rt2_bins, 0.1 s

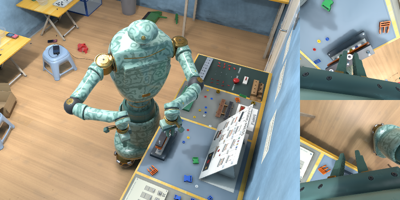R 492 -267 118, 0 -1 -100, -100 -1 0, 27. L 565 -22 168, -1 1 -100, -2 -100 -1, 15. Base. Camera 1425 -498 1479, -63 26 -73, 38 93 1

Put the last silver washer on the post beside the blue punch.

0 128 128 128 128 128 128 192 132 114 126 128 129 133 225 128 128 128
